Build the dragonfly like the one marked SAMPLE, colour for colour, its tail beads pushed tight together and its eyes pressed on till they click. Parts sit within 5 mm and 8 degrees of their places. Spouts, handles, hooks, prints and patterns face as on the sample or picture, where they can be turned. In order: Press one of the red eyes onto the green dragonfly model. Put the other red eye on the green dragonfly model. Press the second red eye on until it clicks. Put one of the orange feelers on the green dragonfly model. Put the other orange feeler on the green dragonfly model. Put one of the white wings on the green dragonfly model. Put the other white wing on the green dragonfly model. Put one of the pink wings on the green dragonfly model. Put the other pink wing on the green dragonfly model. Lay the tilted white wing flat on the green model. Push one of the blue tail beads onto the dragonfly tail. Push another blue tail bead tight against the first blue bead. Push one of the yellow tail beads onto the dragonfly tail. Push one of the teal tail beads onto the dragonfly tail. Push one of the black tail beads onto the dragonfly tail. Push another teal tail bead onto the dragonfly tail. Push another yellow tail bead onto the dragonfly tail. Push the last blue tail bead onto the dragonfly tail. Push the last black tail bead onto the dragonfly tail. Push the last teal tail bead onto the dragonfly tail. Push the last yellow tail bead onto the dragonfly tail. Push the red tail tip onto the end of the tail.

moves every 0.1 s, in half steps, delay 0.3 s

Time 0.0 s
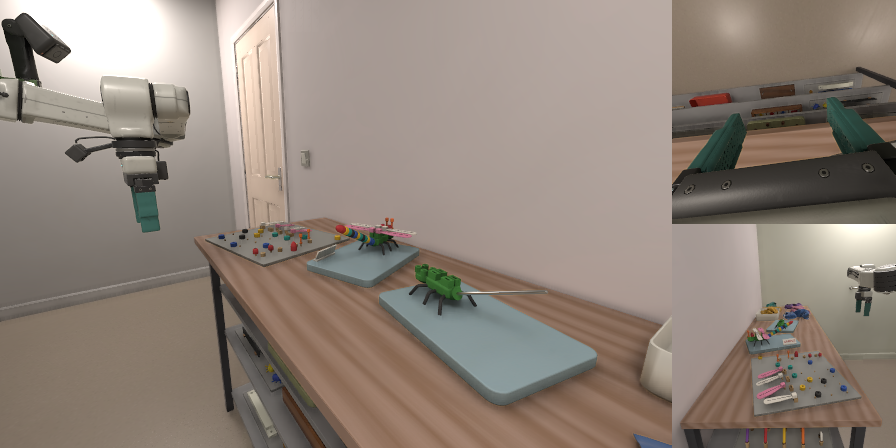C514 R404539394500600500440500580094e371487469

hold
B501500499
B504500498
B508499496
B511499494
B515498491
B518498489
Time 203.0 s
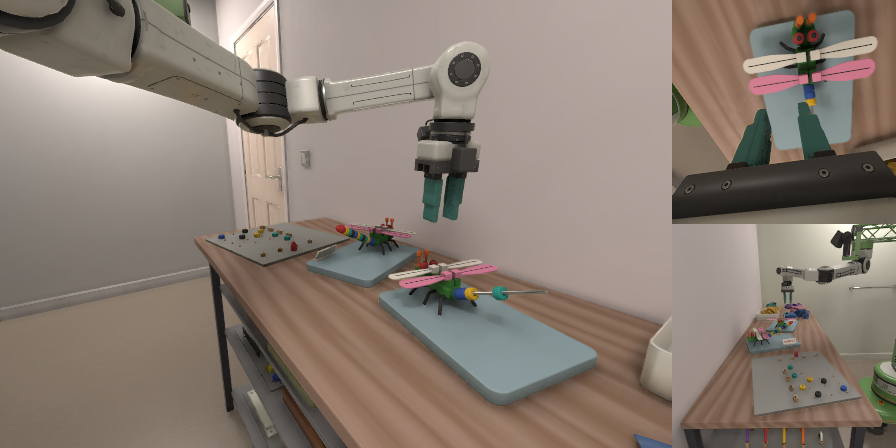C514 R539535391496600507591500542033e460483401

B504557566
B505558568
B505557567
B504555565
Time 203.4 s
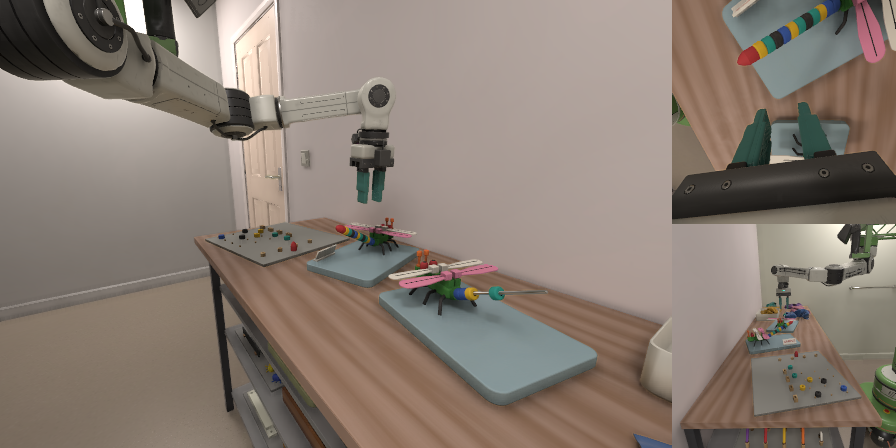C514 R508535446495600506581500558033e429483441

B504552561
B504547554
B504539546
B503531537
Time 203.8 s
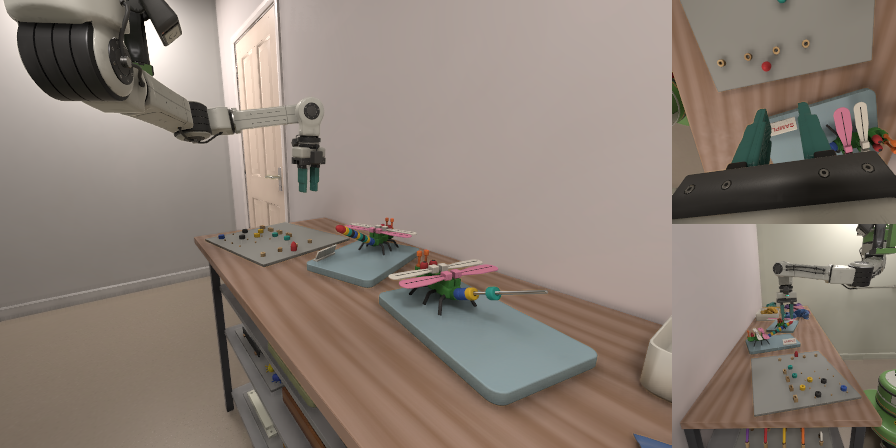C514 R459535502494600505566500575033e388483476

B502522526
B501512514
hold
hold
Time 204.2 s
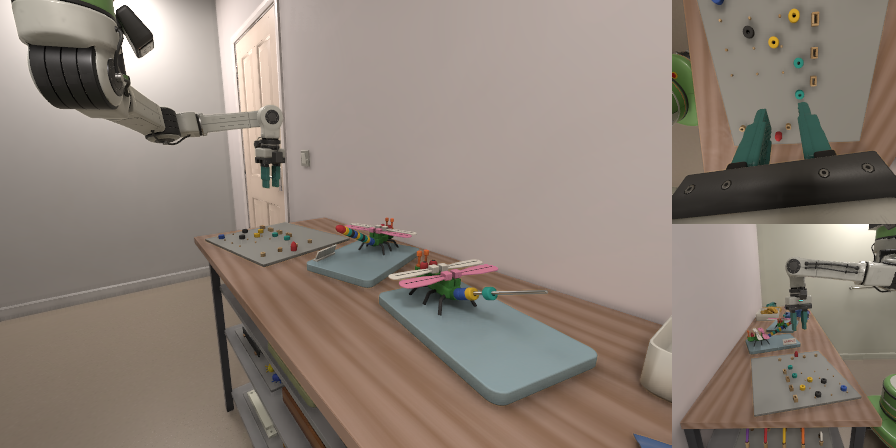C514 R435535522494600504559500581033e361483492

hold
hold
R492512499497500494500
R484528498492500489500
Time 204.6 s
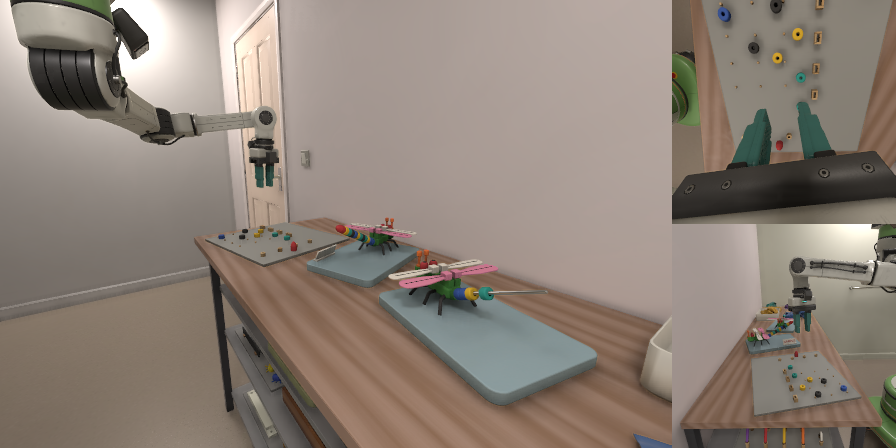C514 R433535523494600504558500581033e359483493

R469546498488502484500
R462560499485502478500
R454568500482502474500
R451570499482502474500
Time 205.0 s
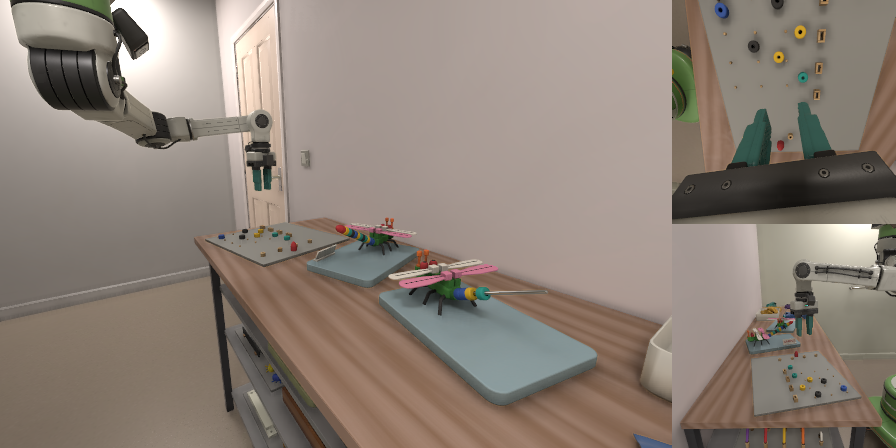C514 R430540523501600499559500581033e354489491

R453570498480502474500e453562456
R453570498480502474500e464558459
R455566498482502474500e472554459
R460558500485502476500
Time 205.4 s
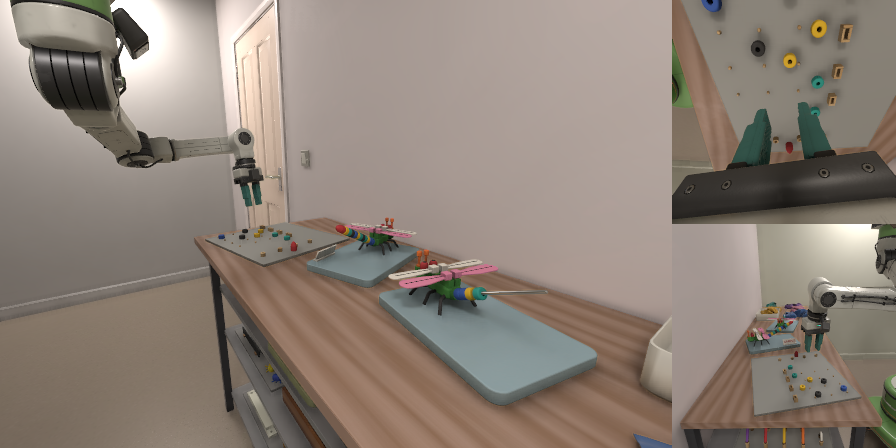C514 R418557523522596483560501580033e342504482

R468544500488502484500
R480530499490500489500
R490514497495500495500
hold
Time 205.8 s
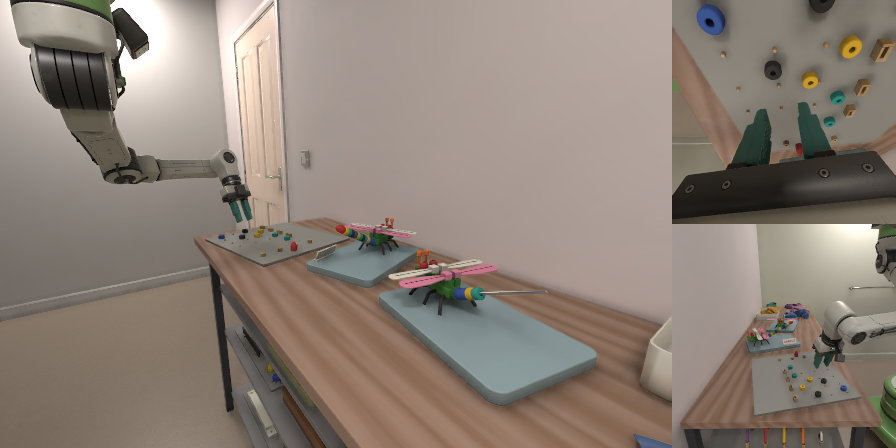C514 R411569523536589472561500579033e338514475

R500500500
hold
R500502500
R502514500
R502530500
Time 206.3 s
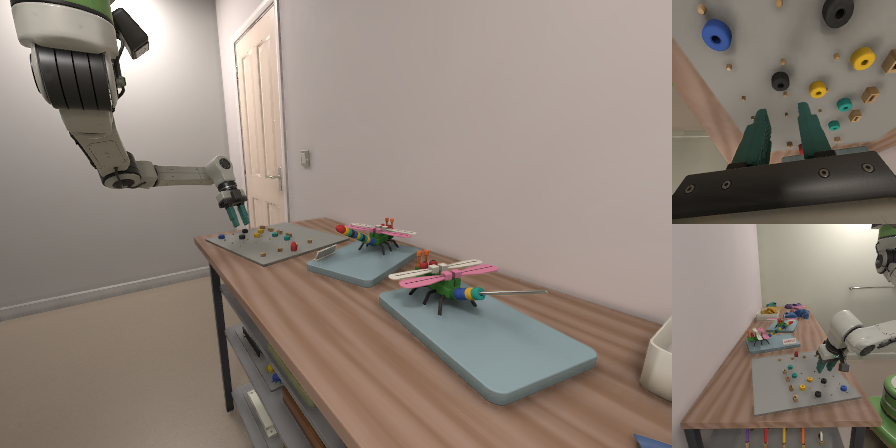C514 R410570523537588471561500579033e338515474

R502538500
R500538500
R500532500
R500524500
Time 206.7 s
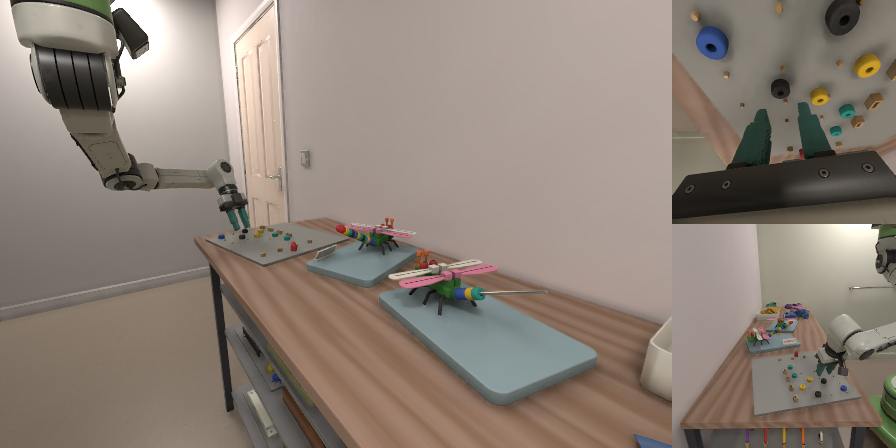C514 R410575523537588471561500579033e340517473

R500514500
R500506500
R500502500
hold
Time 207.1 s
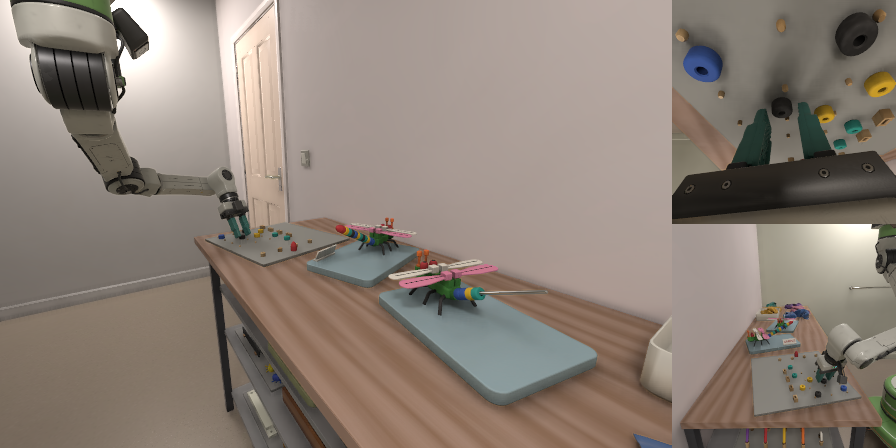C514 R410581523537588471561500579033e341519473

R500500500500500500492
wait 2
R500498498
R500498498500500500492
hold
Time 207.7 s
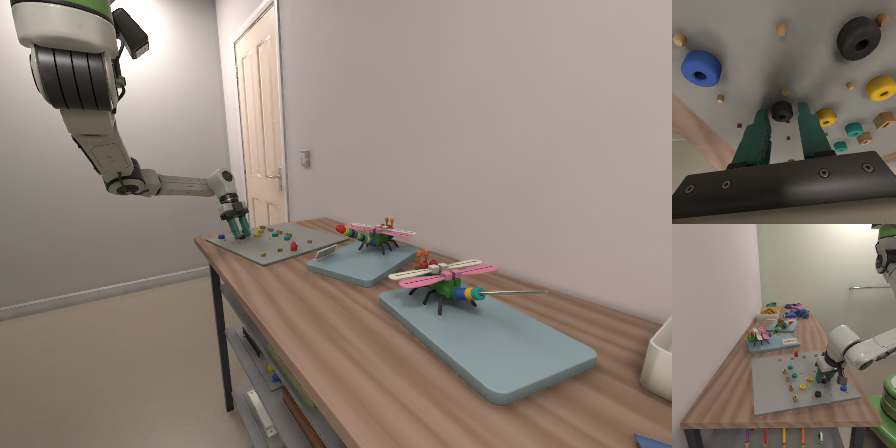C514 R410581523537588471561500579030e342520473

R500500500500500500492
hold
hold
hold
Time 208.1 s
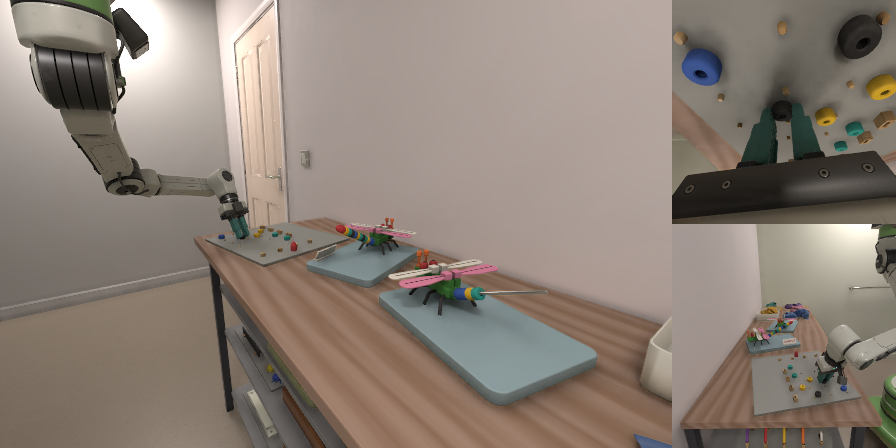C514 R410581523537588471561500579021e342520473

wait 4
R498500502
hold
hold
hold
R500482500
R504464499
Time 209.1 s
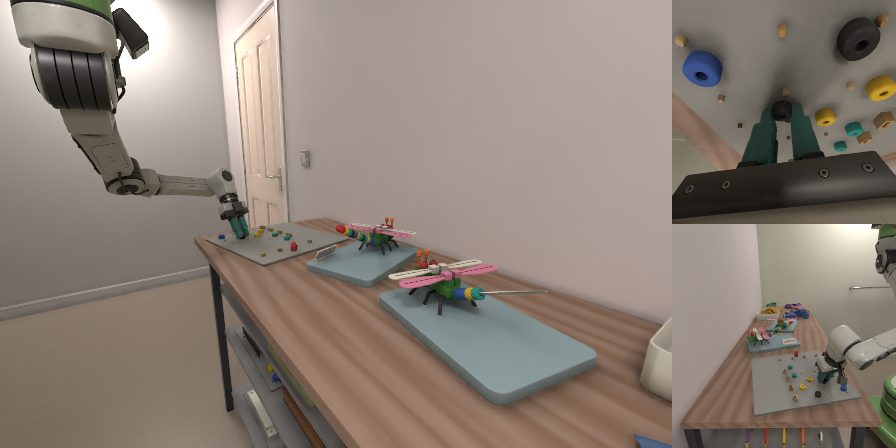C514 R410581523537588471561500579020e342519473

R514452498505500503500e489476512
R525448494507500509500
R536444495510500515500
R540444496515498522500
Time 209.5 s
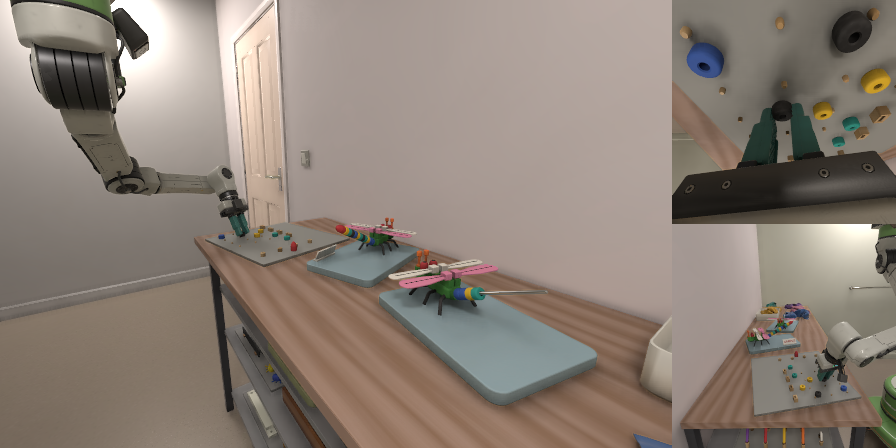C514 R410576523537589472561500579020e340517474

R548438495520498526500
R555432492520498526500
R559428492520498528500e547432550
R557428492520498528500e555426549
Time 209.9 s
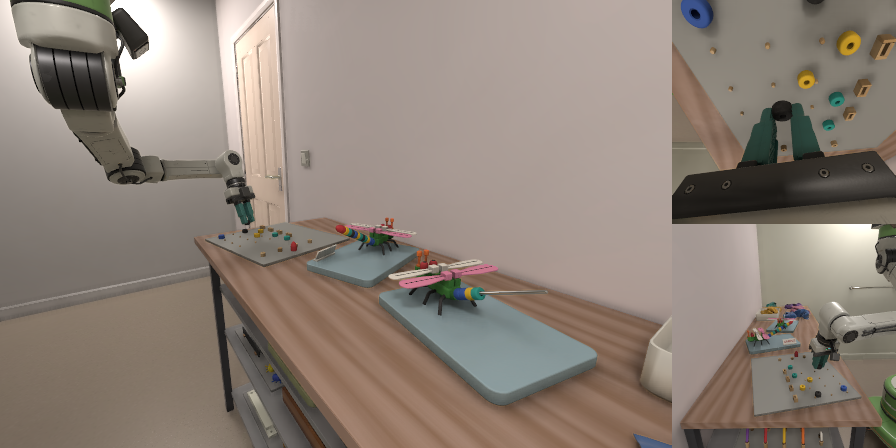C514 R418564522525595481561500580020e342508480

R554430495518498526500
R550438495515498522500
R538452495513498518500
R523468495510500513500
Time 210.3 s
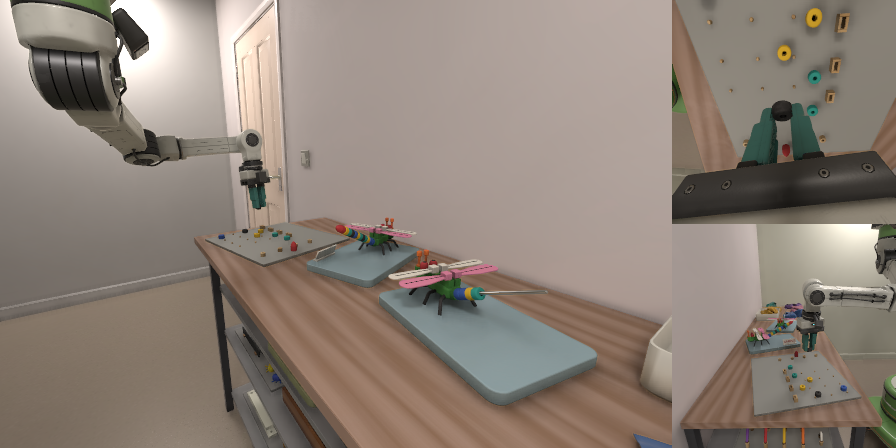C514 R430549521505600496559500580020e354494490

R512484498505500505500
hold
hold
hold
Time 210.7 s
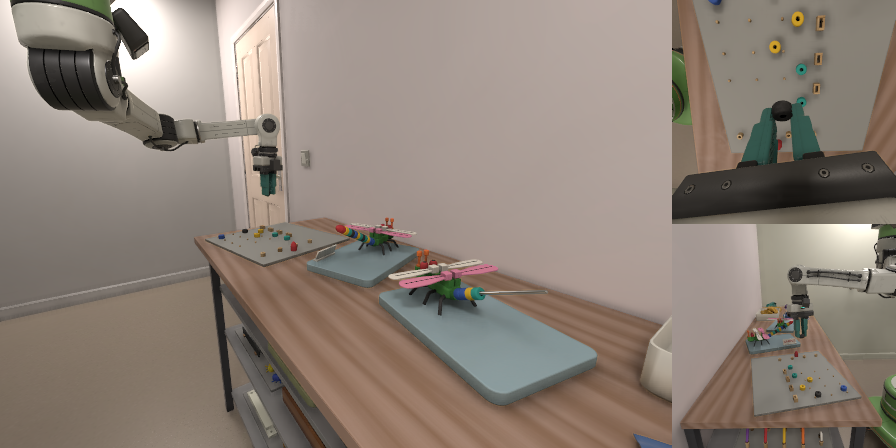C514 R437540520494600505559500581020e362487493

B500498497
B499491489
B497480477
B495470465
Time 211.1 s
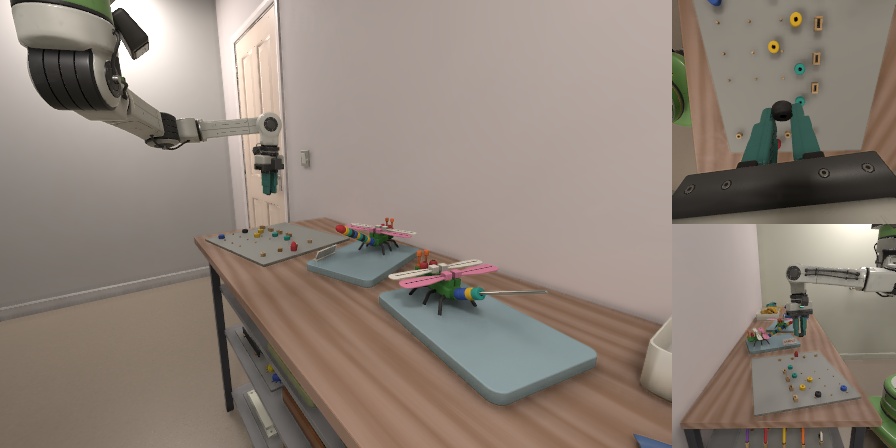C514 R438540519494600505559500581020e363487493

R502498498 B493462454
B492455445
B491449438
B490445433
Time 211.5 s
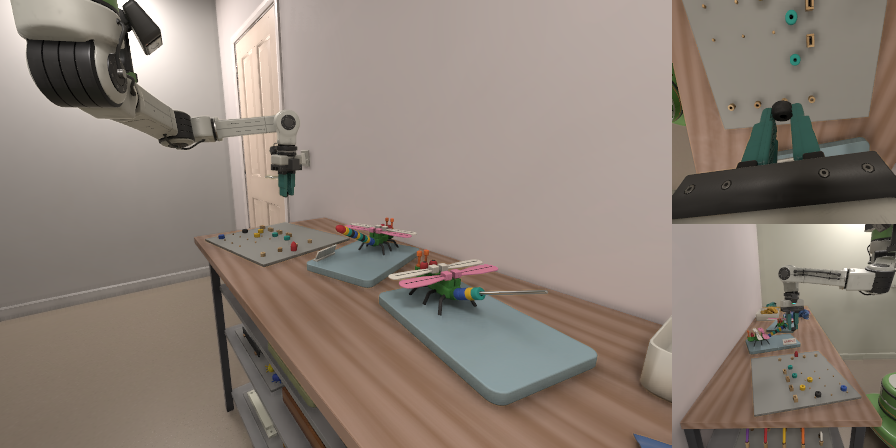C514 R465540497494600505567500574020e387487478

B489443430
B489443430
B489444432
B490448436
